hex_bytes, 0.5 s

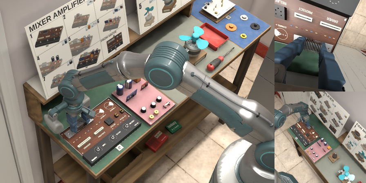R -117 1402 958, 1 100 0, -69 0 -73, 43. Base. Camera 1429, 6 77 63, 100 -8 0

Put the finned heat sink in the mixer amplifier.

7FC80A7F780380281D5BA800800800
